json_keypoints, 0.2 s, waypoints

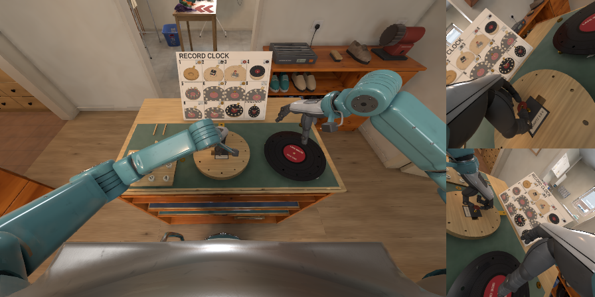R 464 -230 176, 0 0 -100, 86 51 0, 96, tips 15 -12 123, 21 106 124, 4 106 125. L 470 6 58, 0 0 -100, -97 25 0, 9, tips 17 -29 107, 18 -63 108, 6 -44 67. Base. Head 0 55. Camera 121 0 551, 57 0 -82, 0 -100 0
{"right": {"points": [463.3, -230.4, 296.2, 413.5, -259.7, 176.1, 513.6, -201.1, 176.3], "thumb": [15.0, -12.0, 123.1], "index": [21.2, 105.6, 124.2], "middle": [4.1, 106.3, 125.3]}, "left": {"points": [470.7, 6.2, 177.8, 456.0, 9.8, 57.9, 484.3, 2.5, 57.7], "thumb": [17.1, -29.2, 107.1], "index": [17.7, -63.1, 108.1], "middle": [6.2, -43.7, 67.0]}, "base": [0.0, 0.0, 0.000], "head": [-0.001, 0.959]}

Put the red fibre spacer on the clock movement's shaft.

{"right": {"points": [462.9, -230.4, 296.0, 413.3, -259.5, 175.7, 513.7, -201.4, 176.2], "index": [21.2, 105.6, 124.3]}, "left": {"points": [471.9, 6.7, 167.8, 458.9, 9.8, 47.9, 483.8, 3.4, 47.8], "thumb": [17.2, -31.2, 106.1], "index": [18.3, -59.7, 106.4], "middle": [6.2, -44.2, 66.7]}, "base": [-0.4, -0.7, 0.000], "head": [-0.004, 0.960]}
